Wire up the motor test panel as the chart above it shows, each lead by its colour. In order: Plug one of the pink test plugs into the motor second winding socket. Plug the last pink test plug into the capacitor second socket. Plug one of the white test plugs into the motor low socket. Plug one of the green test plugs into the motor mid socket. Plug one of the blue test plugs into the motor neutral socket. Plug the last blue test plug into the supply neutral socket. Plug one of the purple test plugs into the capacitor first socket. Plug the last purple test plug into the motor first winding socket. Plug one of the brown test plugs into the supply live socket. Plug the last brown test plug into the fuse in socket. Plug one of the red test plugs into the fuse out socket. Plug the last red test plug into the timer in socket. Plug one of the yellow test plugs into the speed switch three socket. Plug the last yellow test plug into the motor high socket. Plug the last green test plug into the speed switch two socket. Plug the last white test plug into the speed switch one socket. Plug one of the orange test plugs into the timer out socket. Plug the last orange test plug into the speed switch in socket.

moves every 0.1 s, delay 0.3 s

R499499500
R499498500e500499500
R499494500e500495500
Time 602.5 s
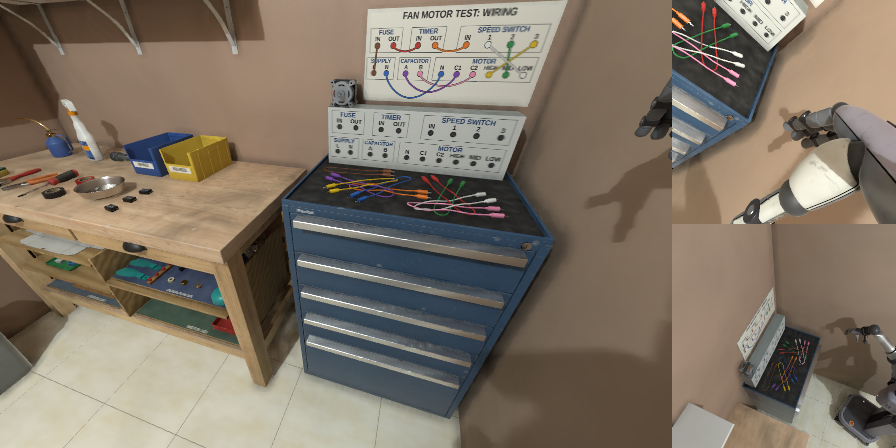C533 R587518318500600500557500582081t513490603i518589604m503590605r489590602e551521246 E534533

R499489500e499488499
R499482500e500482499
R499476500e501478501
R499470500e505481508
R499466500e511489519
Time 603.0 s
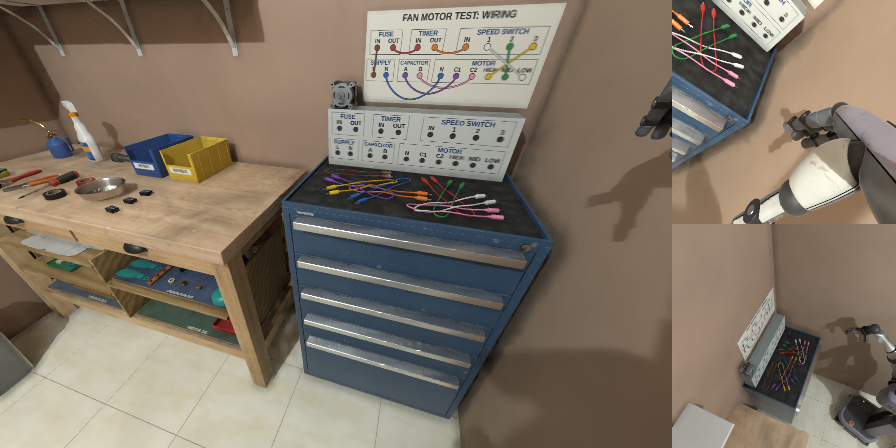C533 R587518318500600500556500583081t513490603i518589604m503590605r489590602e551521246 E534533

R499467500e509487517
R499470500e505480509
R499472500e501475503
R498471499e500473500
R498471500e500472500
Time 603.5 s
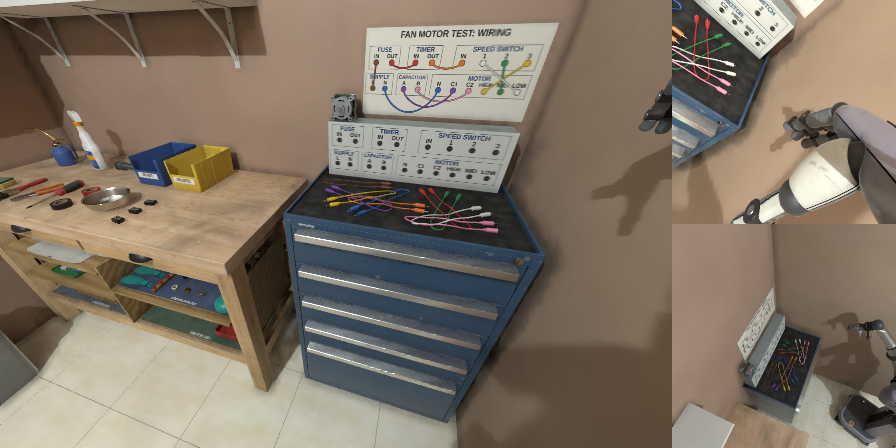C533 R587516318500600500557500582081t513490603i518589604m503590605r489590602e554526251 E534533

R499471500e500472500
R500472500e498469496
R499472500e499470497
R499472500e500472499
R498471500e501474501
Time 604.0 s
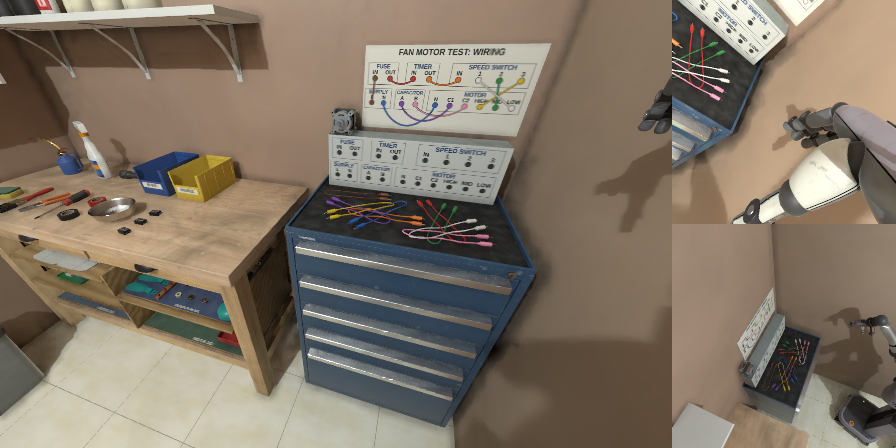C533 R587516318500600500557500582081t513490603i518589604m503590605r489590602e554526251 E534533

R499472500e500473501
R499472500e499471498
R499472500e499471499
R499471500e501474502
R499471500e500473501
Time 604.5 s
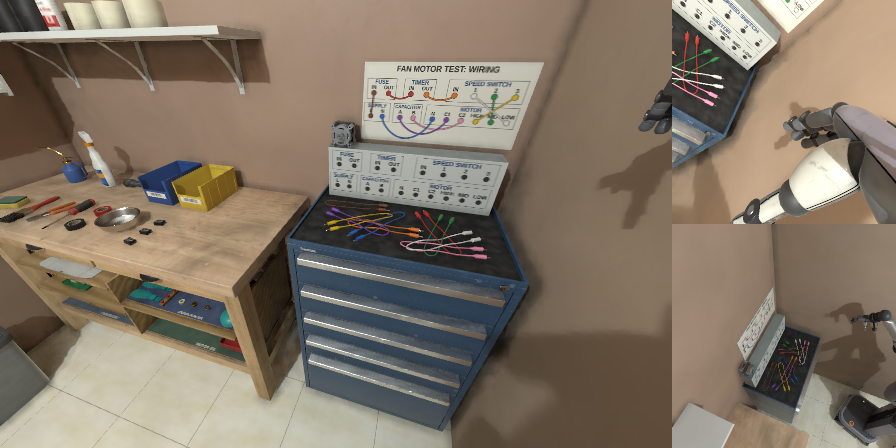C533 R587516318500600500557500582081t513490603i518589604m503590605r489590602e554527251 E534533

R498471500e501474502
R499473500e497468495
R499476500e492460485
R499482499e490461482
R498489499e492474487
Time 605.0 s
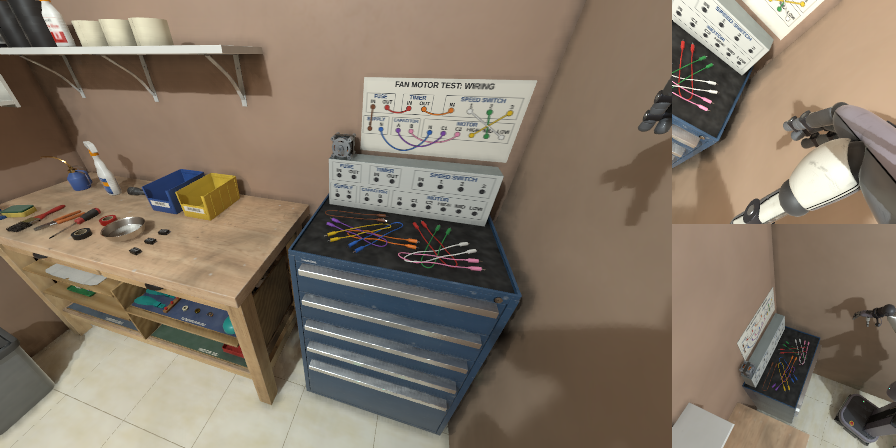C533 R587516318500600500556500583081t513490603i518589604m503590605r489590602e554525251 E534533

hold
hold
hold
hold
hold
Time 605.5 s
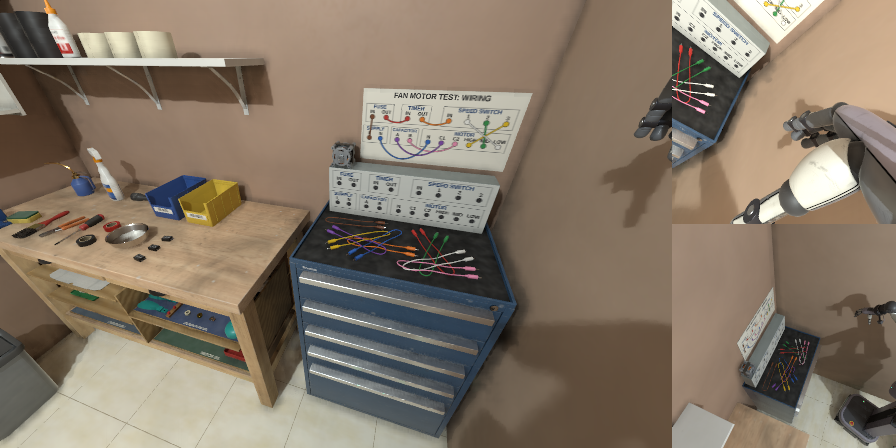C533 R587518318500600500557500582081t513490603i518589604m503590605r489590602e551521246 E534533

B501500501
B505503505
B512508513
B521513521
B529518530
B536523538
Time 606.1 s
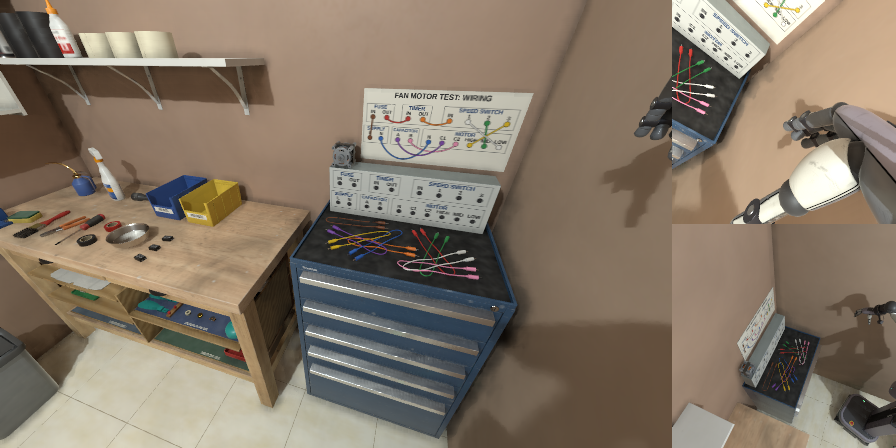C533 R587518318500600500557500582081t513490603i518589604m503590605r489590602e551521247 E534533

B542528545
B547531551
B552534556
B555537560
B558539562
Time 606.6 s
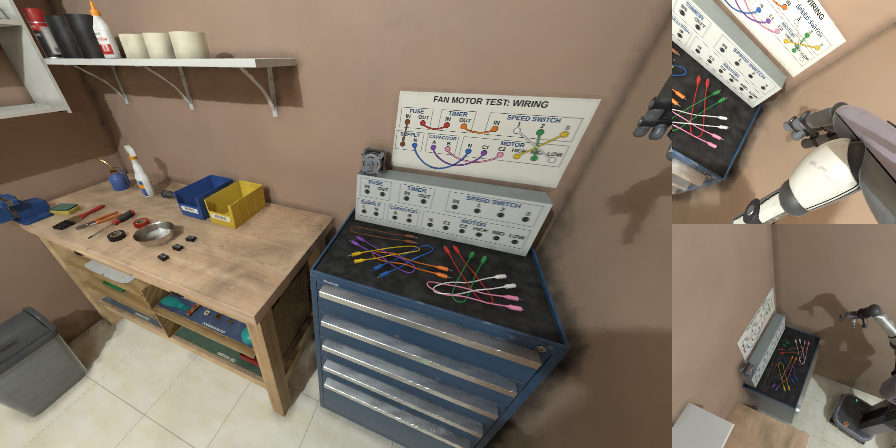C533 R586518318500600500556500583081t513490603i518589604m503590605r489590602e550521251 E534533

B559540563
B559540563
B557539562
B554537559
B551534555
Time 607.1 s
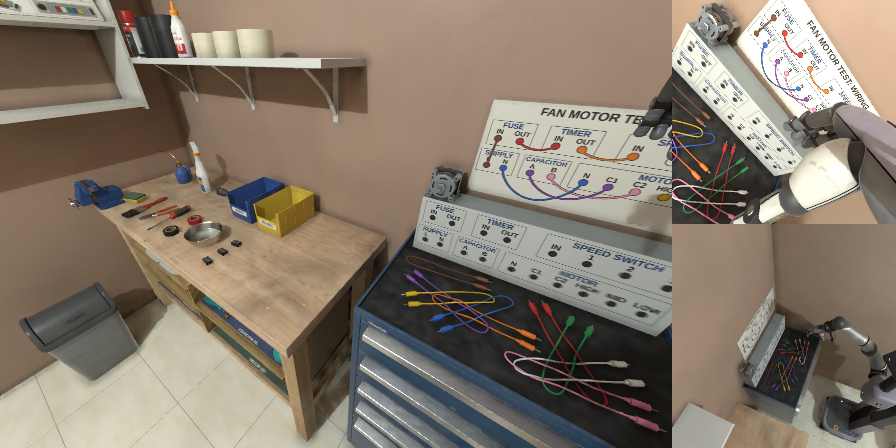C533 R586518318500600500557500583081t513490603i518589604m503590605r489590602e550521246 E534533

B547531550
B541527544
B534522537
B527517530
B520512521
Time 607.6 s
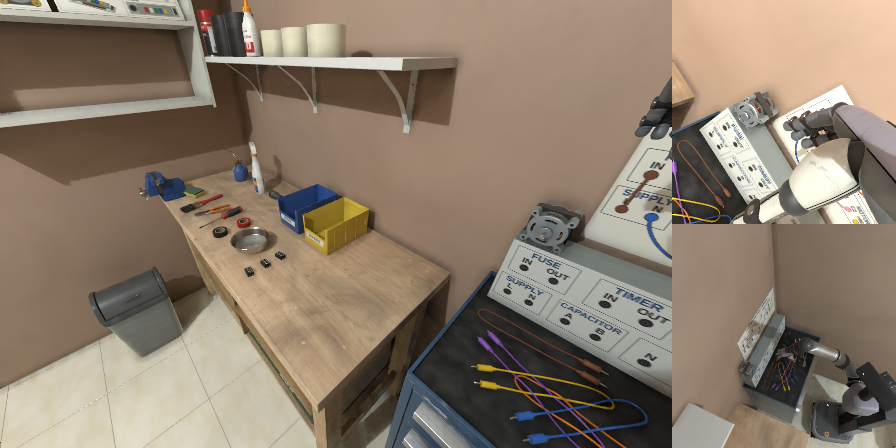C533 R586518318500600500557500582081t513490603i518589604m503590605r489590602e550521248 E534533

B512507512
hold
hold
hold
hold
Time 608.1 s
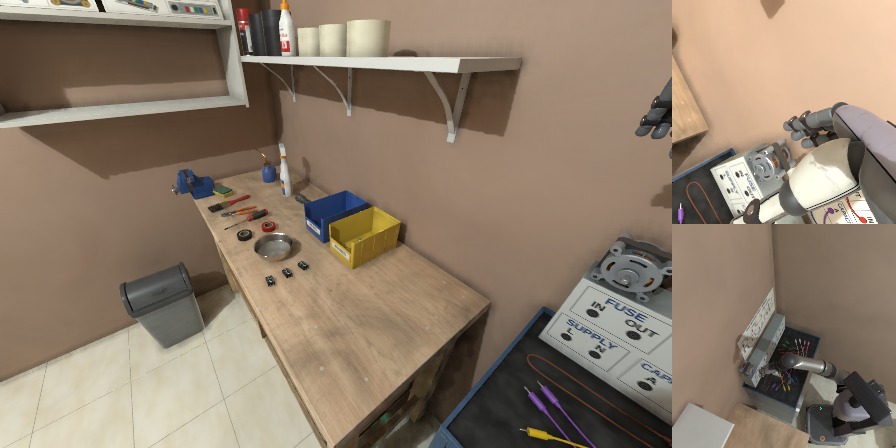C534 R586518318500600500557500582081t513490603i518589604m503590605r489590602e551521245 E534533

hold
hold
hold
hold
hold
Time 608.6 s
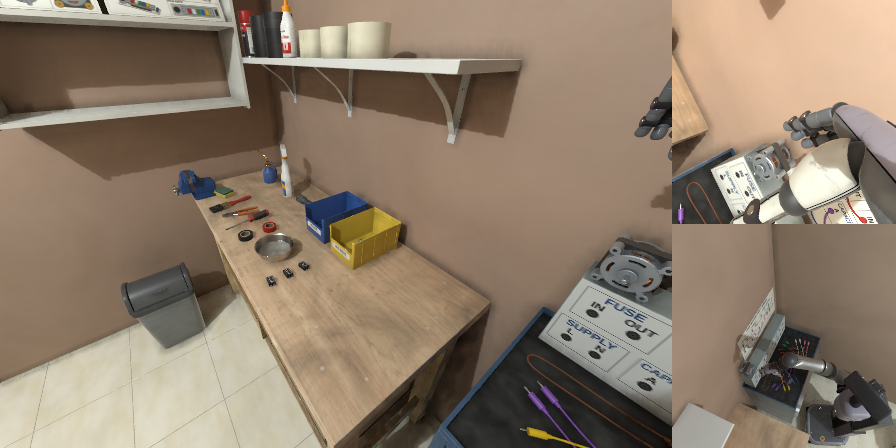C533 R587518318500600500557500582081t513490603i518589604m503590605r489590602e551521246 E534533

E488501
E463502
E430504
E397506
E371508
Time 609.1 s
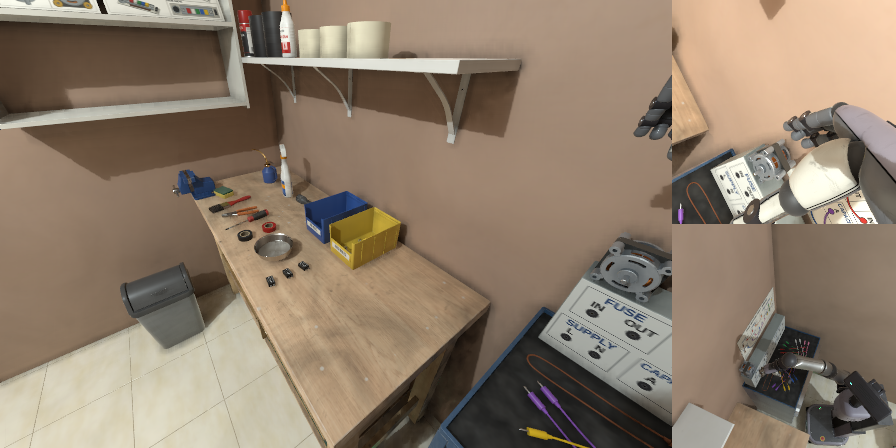C533 R585518320500600500555500584081t513490603i518589604m503590605r489590602e551521247 E533533

E355509
E352510
E362509
E383507
E415505
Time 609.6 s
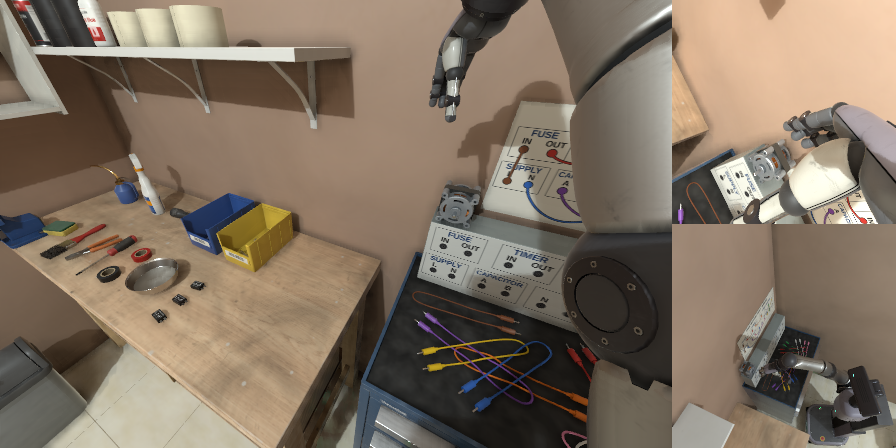C535 R529517350500600500507500600081t513490603i518589604m503590605r489590602e535521270 E503535

hold
hold
hold
hold
hold
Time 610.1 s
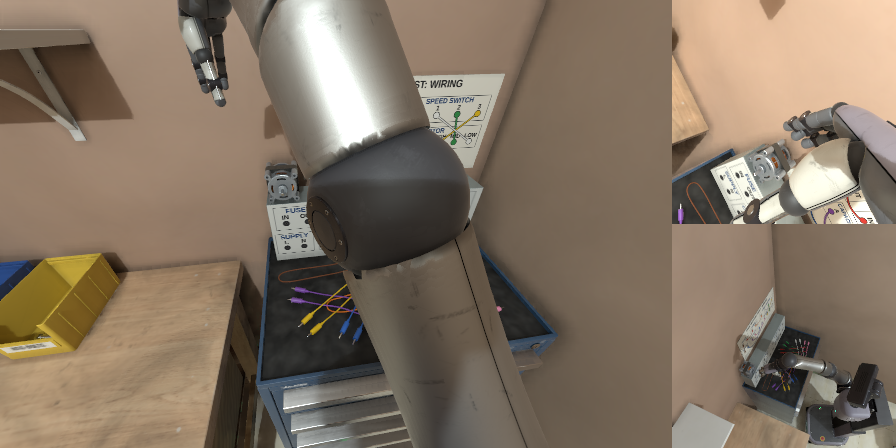C537 R457516346500600500450500587081t513490603i518589604m503590605r489590602e506520283 E470537

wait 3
Ri499500500m500492500r500497501
Ri497500500m500471494r500480500
Ri496500500m501454476r501451484
Ri496500500m502458464r502449462
Rm502477467r502468457
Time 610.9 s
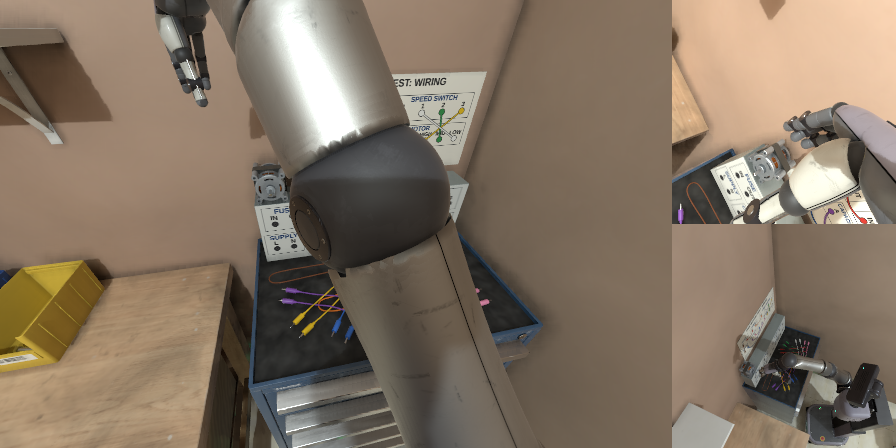C537 R454516345500600500448500586081t513490603i517589604m503585605r489588603e505520283 E468537

Rr501491472
Rm500498493r501499489
Rm500499496r500500495
Rm500500497r500500496
R499501500499499501500
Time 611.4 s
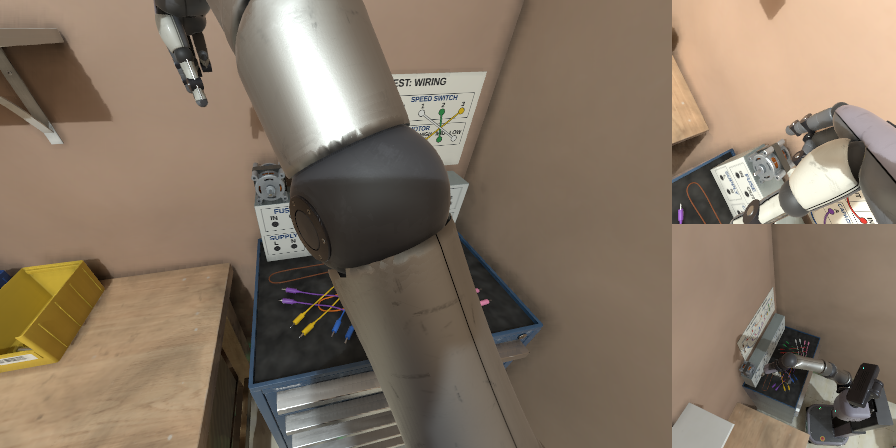C537 R454516345500600500448500586060t513489603i513588604m505537566r491534559e505520283 E468537

R499503504498498503500
R498507508497496506500
R498511513495493510500
R497514515494491514500
R495516517492489519500
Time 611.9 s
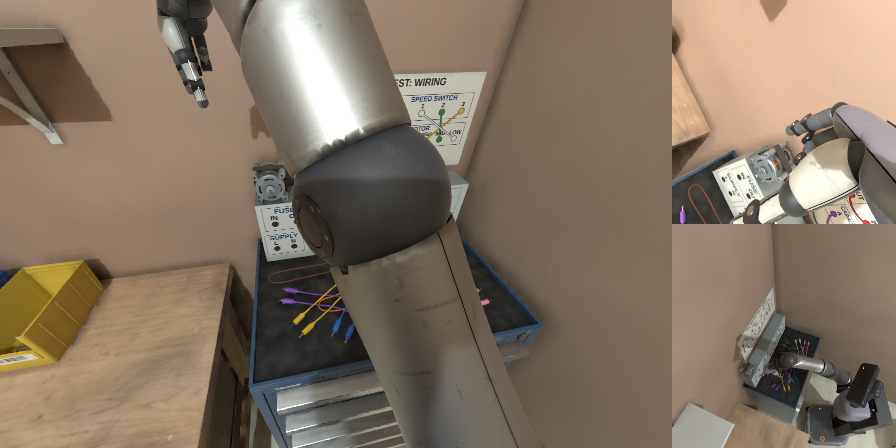C537 R454517346497600498447500585060t513489603i513588604m505537563r491534555e506520284 E468537

R493517516491489523500
R491518514490489528500
R490517511490491532500
R489514506489493535500
R491510501488495537500
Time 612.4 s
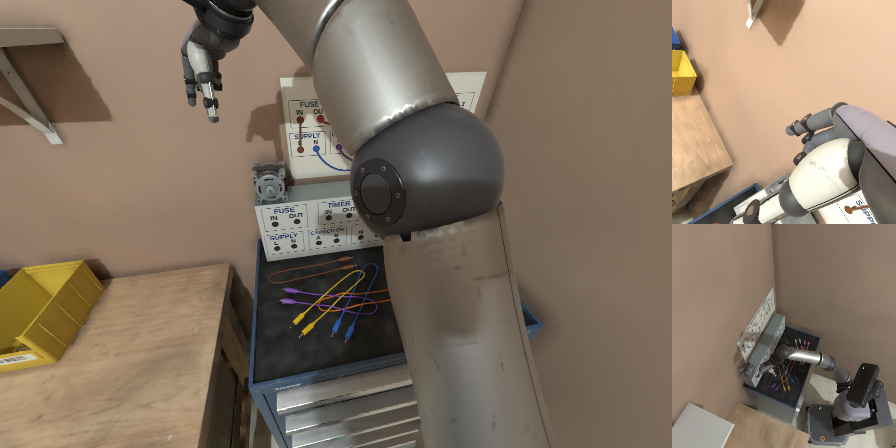C537 R451523352475596486436494577060t513489603i513588604m505537563r491534555e514519287 E468537

R494509500488499538500e551509515
R499512502489504537500e554514515
R506518506490510534500e556520515
R513526507490516529500e557526515
R518534504489520522500e556531513
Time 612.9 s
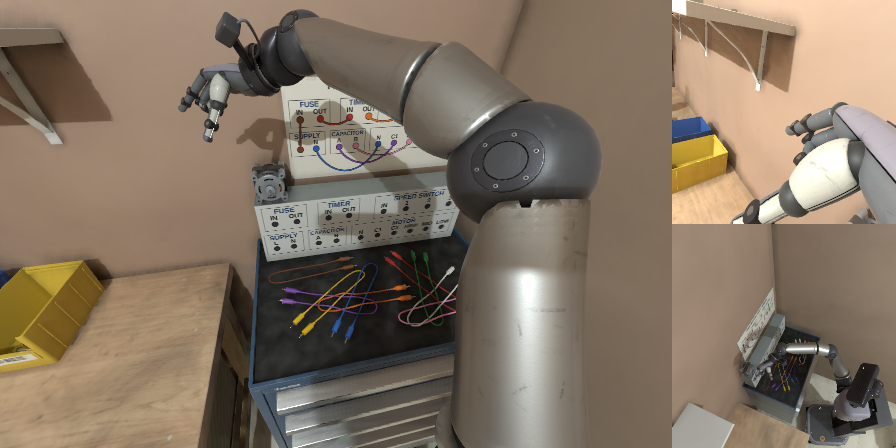C538 R446528354434568470439473574060t513489603i513588604m505537563r491534555e533520293 E468537

R521541498488521515500e554534511
R522547489487520508500
R523556482486519500500e547540506
R527569480487518491500e542542504
R531584482489517481500e536542503
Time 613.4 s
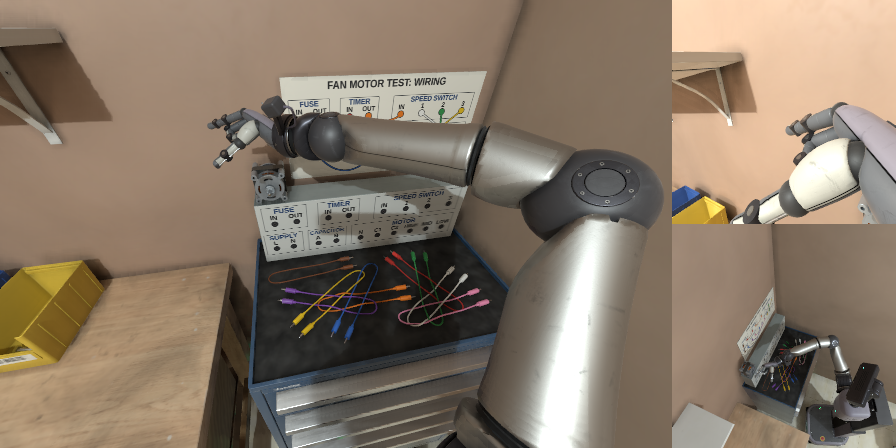C538 R452539356408535482470468590060t513489603i513588604m505537563r491534555e556531299 E468537

R536597485491514473500e529540502
R539602485492510467500e523536501
R539600481492506465500e519533500
R537590477492502467500e516528499
R533576474493499471500e512525499
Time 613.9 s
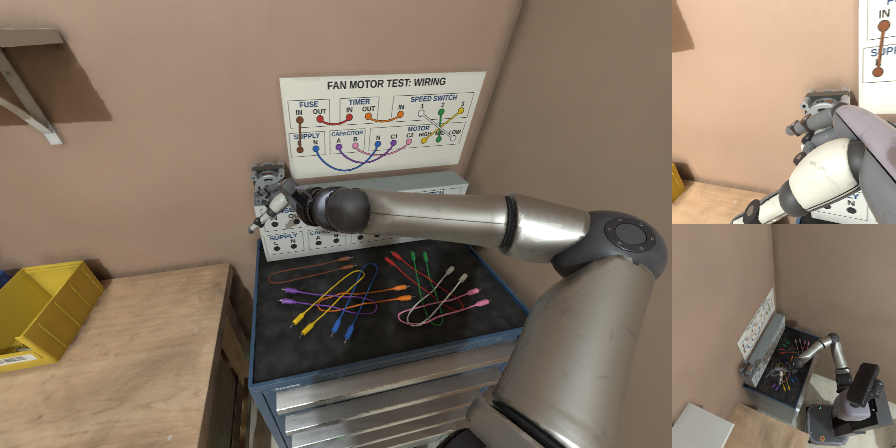C537 R467577350416555499491489599060t513489603i513588604m505537563r491534555e575552301 E468537

R528559476493497476500e510520498
R521542480495497482500e507514498
R513525486496497488500e504509499
R506512492
R501504496499499497500
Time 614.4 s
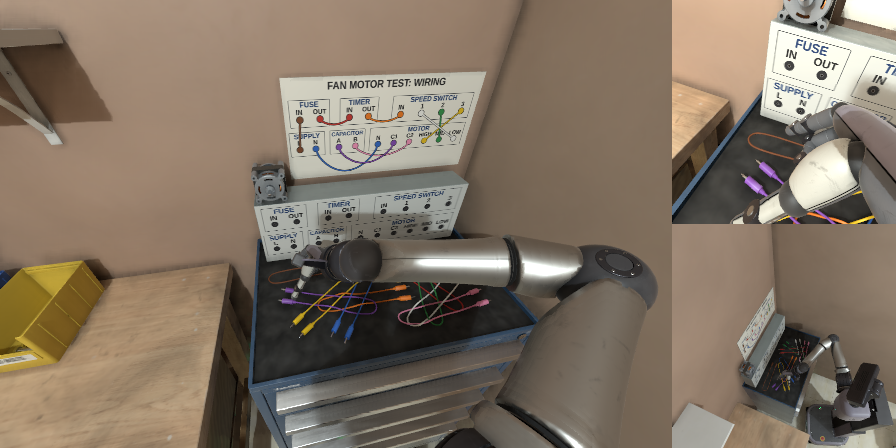C537 R481608341444582492489503599060t513489603i513588604m505537563r491534555e580562300 E468537

hold
hold
hold
hold
hold
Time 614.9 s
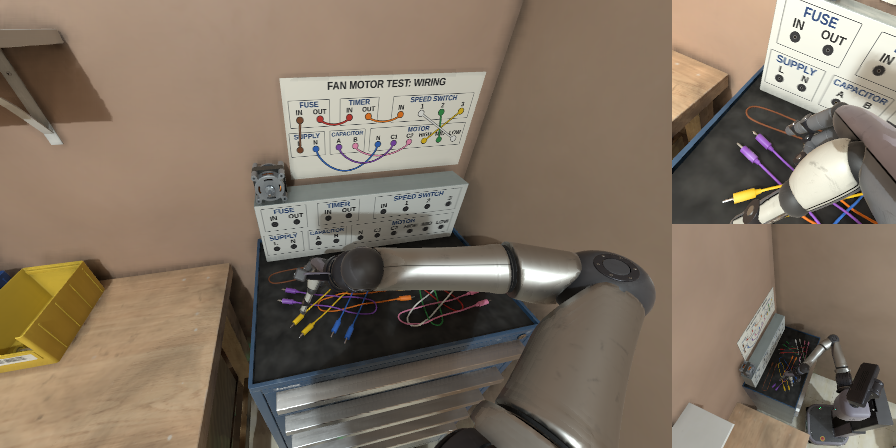C537 R483612339449585489488505599060t513489603i513588604m505537563r491534555e581563300 E468537

hold
R498499499
hold
hold
R499499499
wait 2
R500497511499498494500t500508501i500493500
R500496523499497489500t500511498i500488494
R499503537498495483500t500512494i500487491
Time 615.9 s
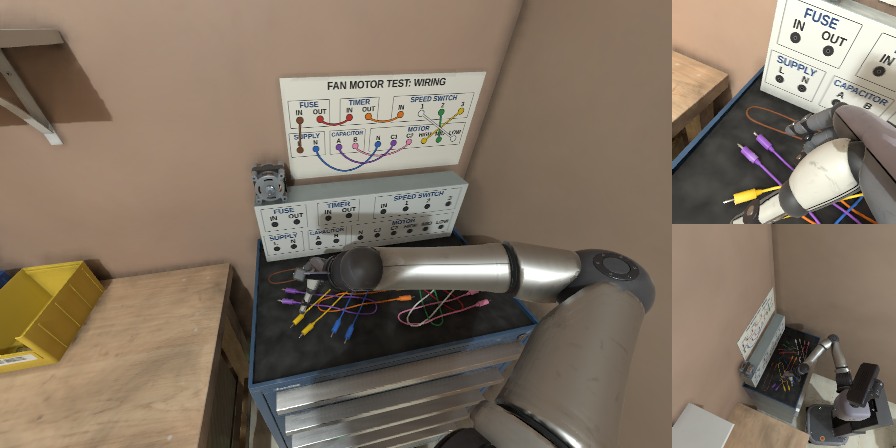C537 R483612338449585489488505599060t513489603i513588604m505537563r491534555e581563301 E468537

R497514546497494480500t500512488i500489487
R493520554497494479500t500511489i500490492
R490522560498495482500t501511492i501490495
R493518561500497489500t501511497i501491499
R505515559502498496500t501508499i501495500
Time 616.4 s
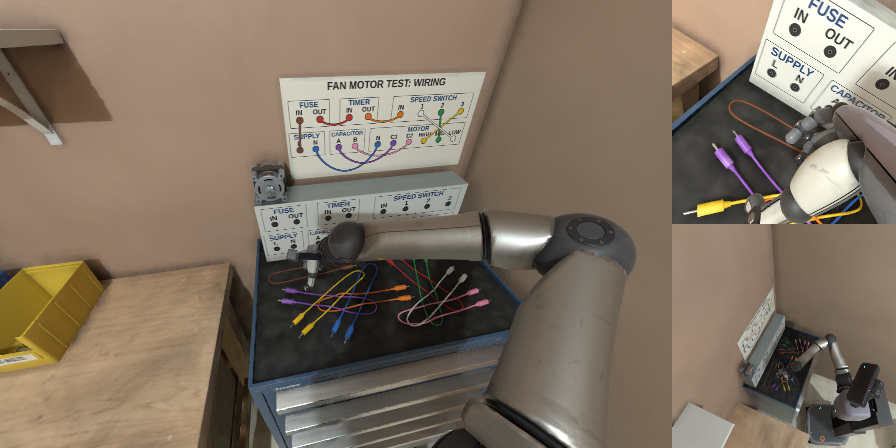C537 R483615353470594483483512598032t513508594i513568593m505537563r491534555e566549307 E468537

R528512548504499504500t500504499i500495500
R550510536505499509500i501496500
R565510524505498512500
R570510516504498513500t500502500i500498500
R567512512504497513500t501504500
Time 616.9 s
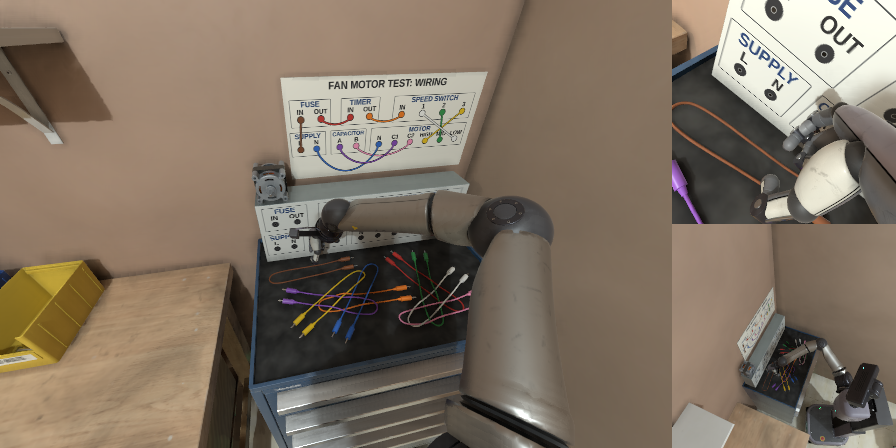C538 R487621374477596483481513597017t514518591i514559592m505537563r491534555e556551313 E468537

R560514510504497512500t500501500i500498499
R544518506504497510500t500504499i501495498m500500498r500500498
R528519503503497507500t500501500i500499500m501500500r500501500
R513515500t500504499i500497499m500500499r500500499
Rt500500501i499503501m500500501r500500501
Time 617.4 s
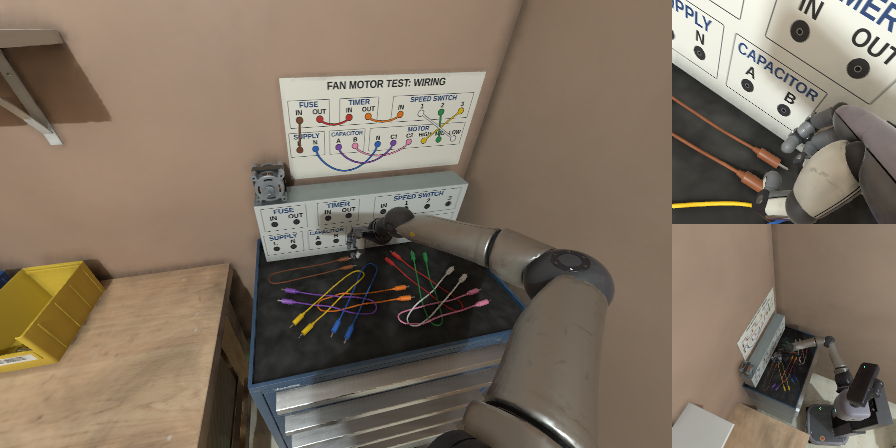C538 R513626381460591487475503597013t514521590i514556591m505537562r491534555e577567305 E468537

hold
R500500499
hold
hold
R491503497500501500500
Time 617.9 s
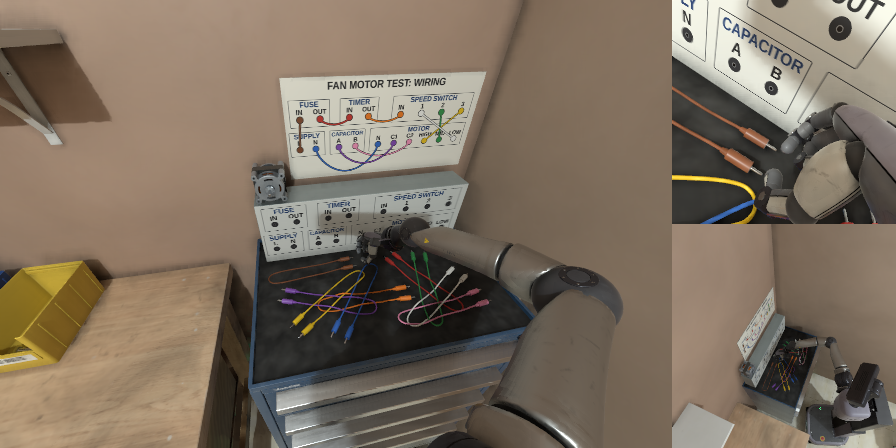C538 R518631382457589488473500596011t514523591i514556591m505537562r492534555e581573303 E468537

R483506496500503500500
R476509494500504500500
R474509494500505500500
R474510494500505500500
R475510494500505500500
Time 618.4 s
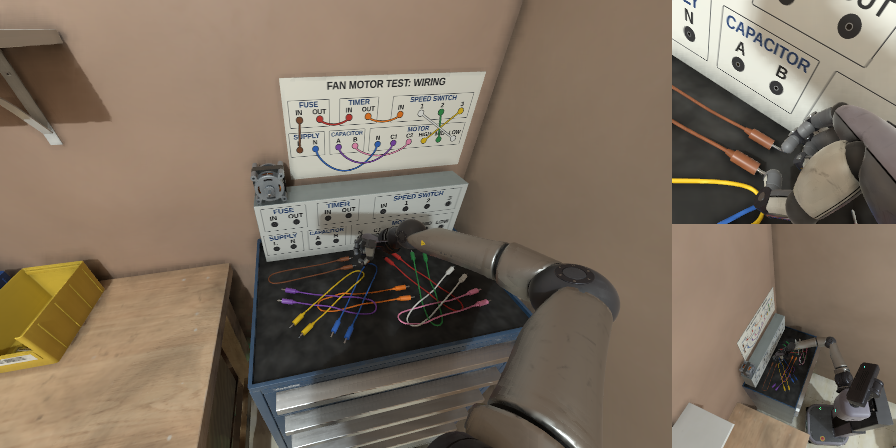C538 R514633381456589489476500597011t514523591i514557591m505537562r492534555e579571304 E468537

R480511495
R485512496
R490513497
R493513498
R496510498
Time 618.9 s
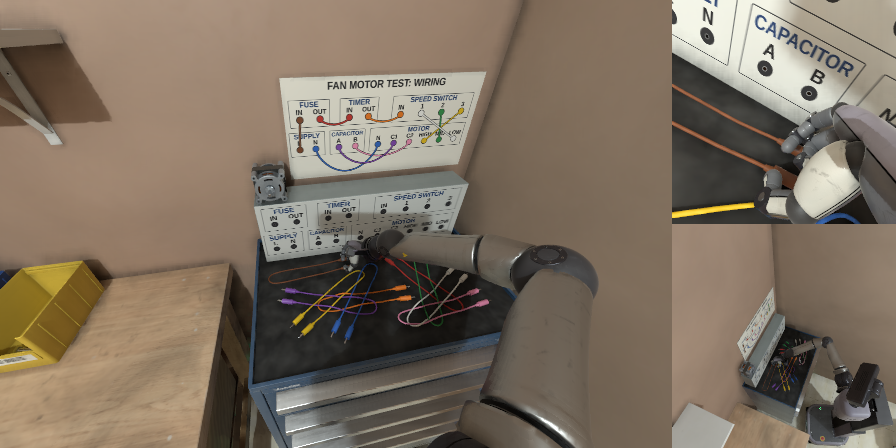C538 R505638379456589491481501598011t514523591i514557591m505537562r492534555e573567308 E468537

hold
hold
hold
hold
hold
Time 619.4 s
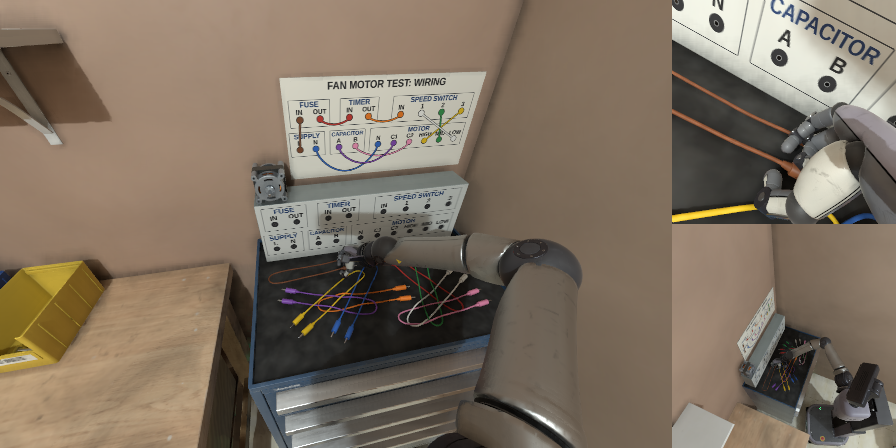C538 R504641379456589491481500598011t514523591i514557591m505537562r492534555e570567310 E468537

hold
R500500499
R500502499
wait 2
R499501499500501500500r500500501
hold
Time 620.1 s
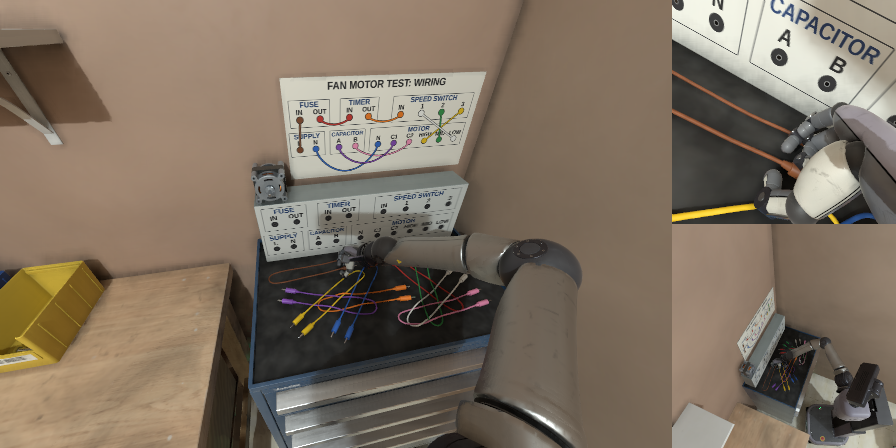C538 R504642379456589491481500598011t514523591i514557591m505537562r492534555e570567310 E468537

hold
hold
hold
R504499499500499500500
R508496500
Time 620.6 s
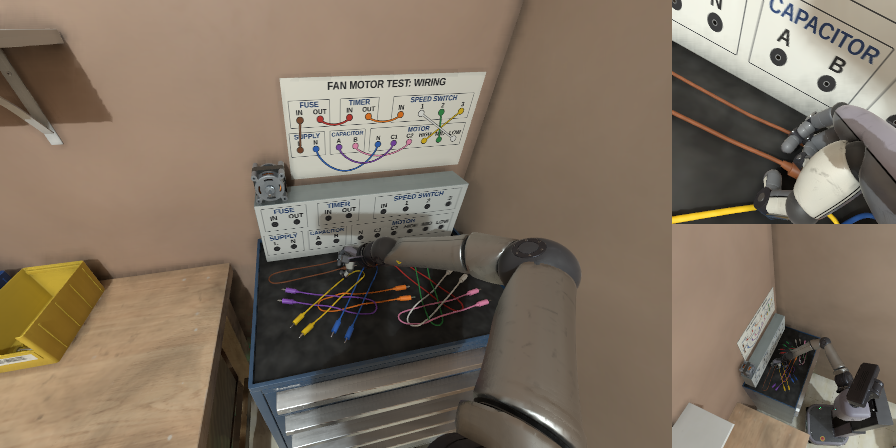C537 R504642380456589492482500598011t514522591i514557591m505537562r491534555e570566311 E468537

R511495501r501500501
R512494501500499501500
R512495501500498501500r500500499
R511497501r499500500
R508501500
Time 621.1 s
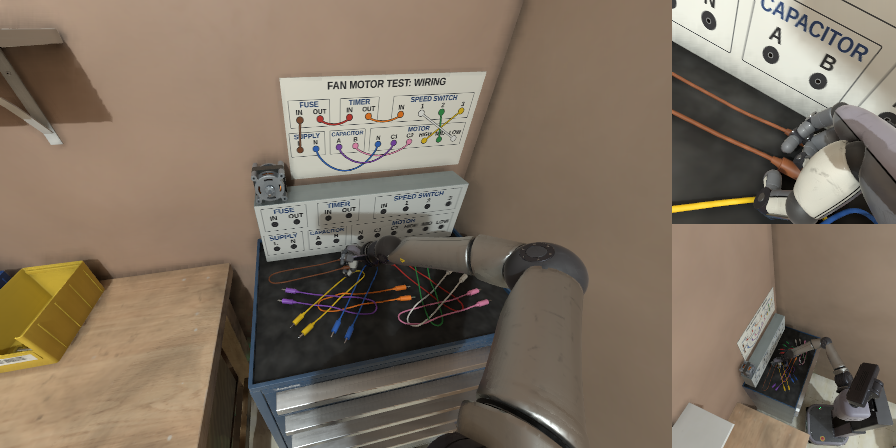C538 R507641380456589492481500598011t514522591i514557591m505537562r492534556e573568309 E468537

R504504500
hold
R499502499
hold
hold
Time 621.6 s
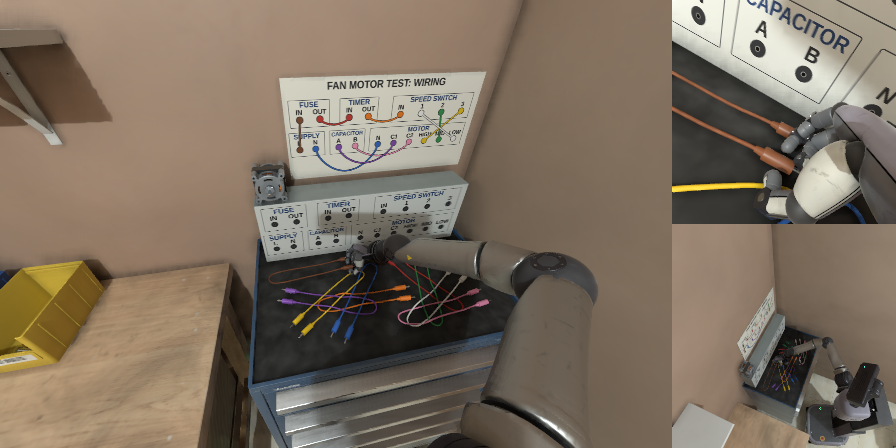C538 R510641380455589491480500598011t514522591i514557591m505537562r491534556e575571307 E468537

hold
hold
R499501499
R499502499
hold
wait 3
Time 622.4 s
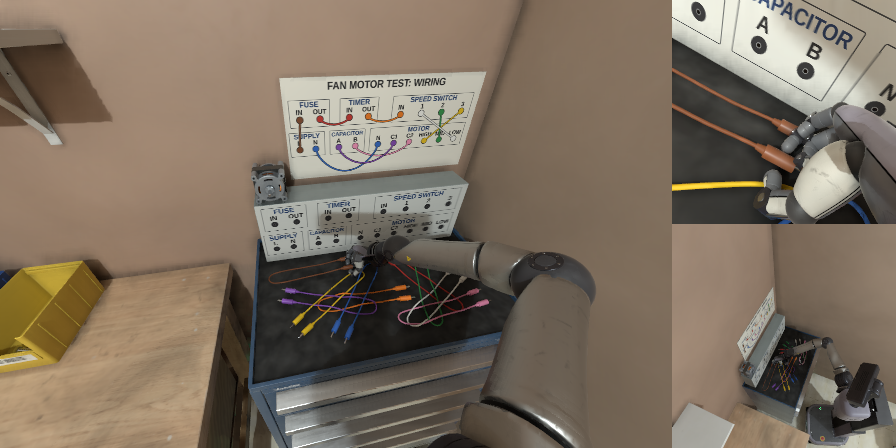C538 R510642380455589491480500598011t514522591i514557591m505537562r491534556e575571308 E468537

R499502499
R499503499
hold
hold
R499502500500500499500
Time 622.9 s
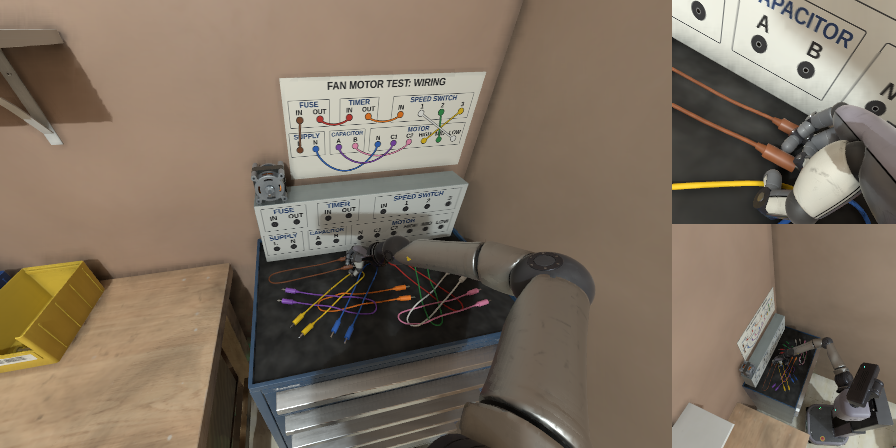C537 R510642380455589491480500598011t514523591i514557591m505537562r491534556e575571308 E468537

hold
hold
hold
hold
Rt500503500i500496500
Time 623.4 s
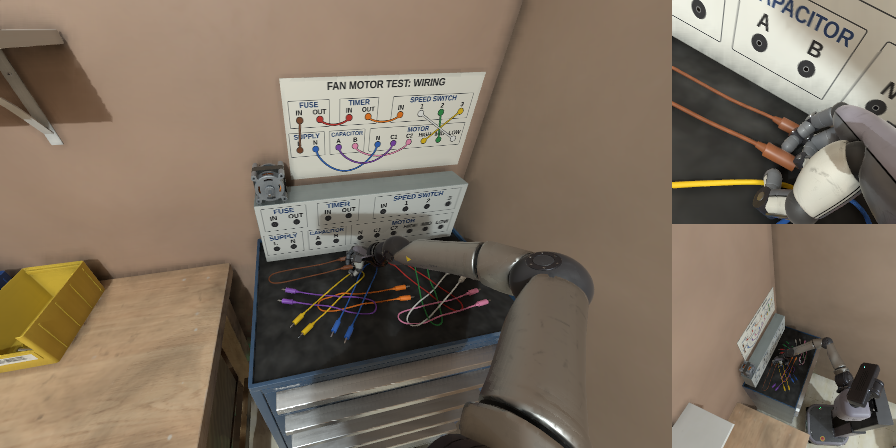C537 R510642381456589491480500598011t515523590i514557591m505537562r491534556e574571308 E468537

Rt500504500i501495500
Ri501495500
Rt500503500i501495500
Ri500495500
Rt499502501i500495500
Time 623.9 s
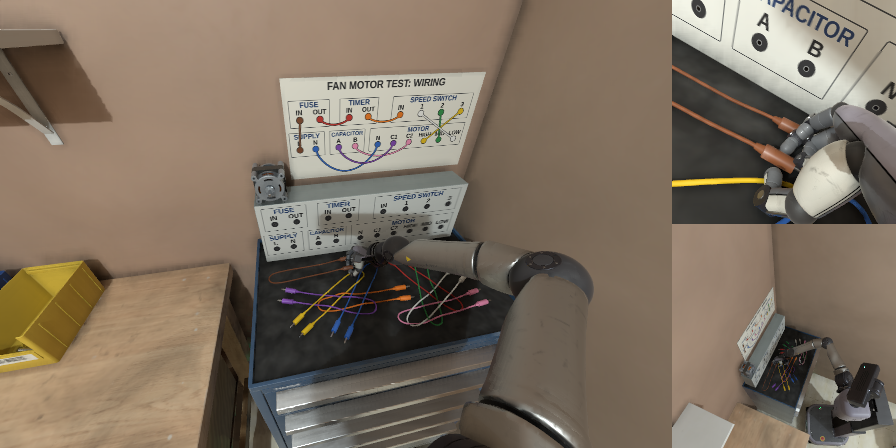C537 R510642381456589491480500598008t515524590i515553592m505537562r491534556e574571308 E468537

Rt499503501i500495500
Rt499501500i500497499r500500499
Rt500507497i502492496m500500498r500500498
Rt501513494i503487492m500500497r500500497
Rt501514493i503487491
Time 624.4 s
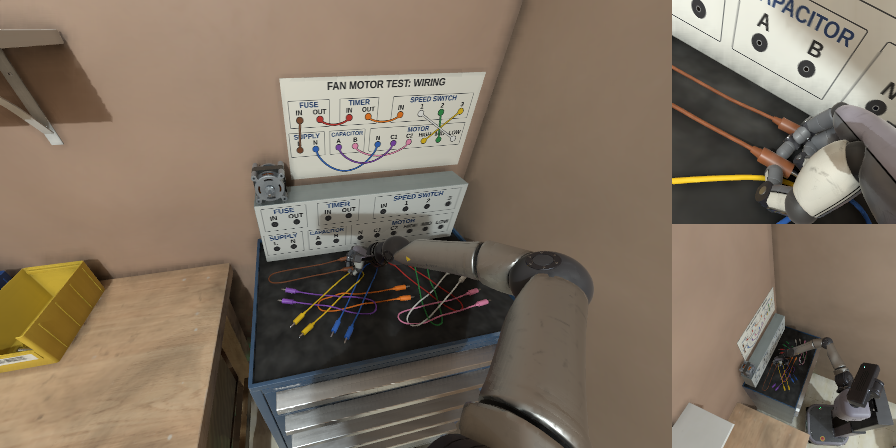C537 R510642381456589491480500598003t515526591i515548592m505537562r491534556e574571308 E468537

R499498499t501514493m500500497r500500498
R499494499i503487492r500500498
R499488499m500500497r500500498
R499483499t501514493r500500498
R499481499
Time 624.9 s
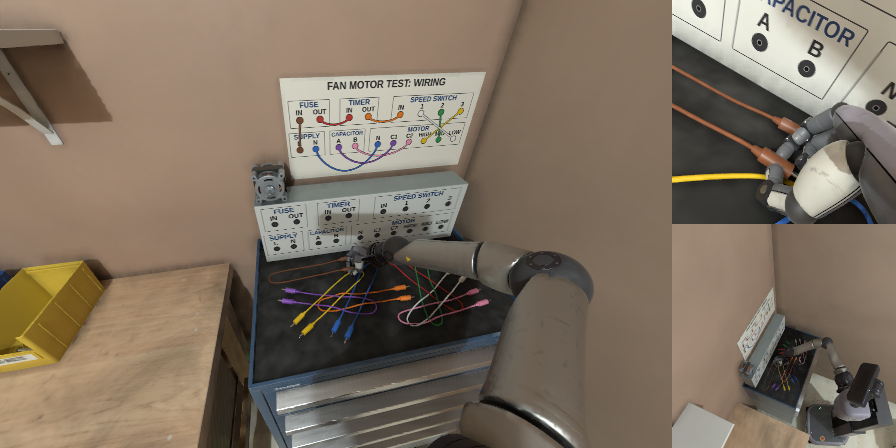C537 R510642380456589491480500598002t515527590i516546592m505537559r491534553e574571308 E468537

R499480499m500500498r500501498
R499485499
hold
Ri503487491m500501498r500501498
hold
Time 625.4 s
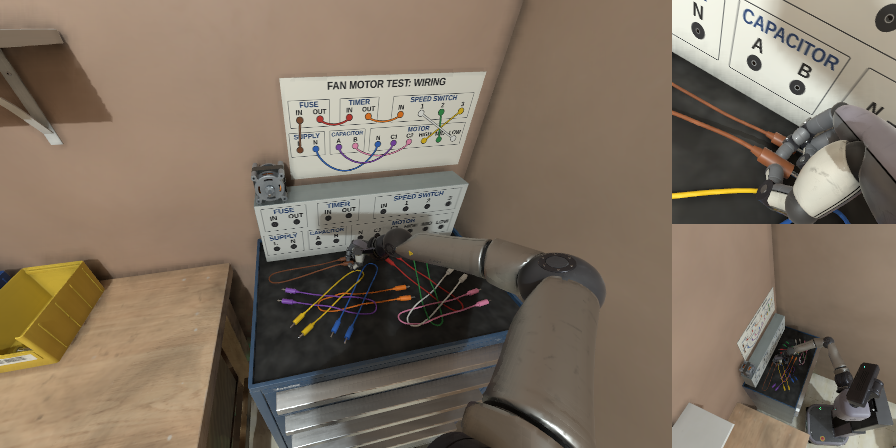C538 R510635380456589491480500598002t515527590i515546592m505537555r491535549e577570306 E468537

hold
R493487497499504500500
R485475494498508501500
R474462489496514502500
R467457484494518502500
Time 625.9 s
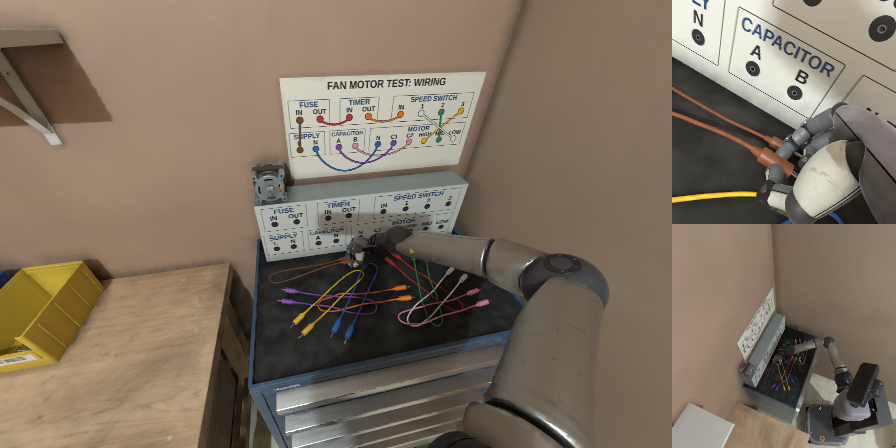C538 R510634380456589491480500598002t515527590i516546592m505538553r491536547e577570306 E468537

R463458481492520503500
R463460480491521504500
R463465479490522506500
R462467478490522506500
R460471475491522506500
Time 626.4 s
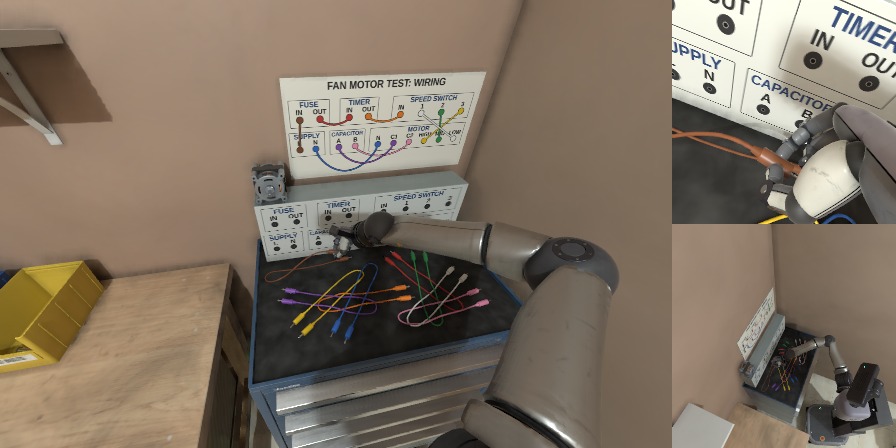C538 R499619375452587494501507600002t515527590i516546592m505538553r491536547e575562306 E468537

R458474473492522505500
R455479469493523505500
R453484466493523504500
R450491461495523502500
R451498458496523500500
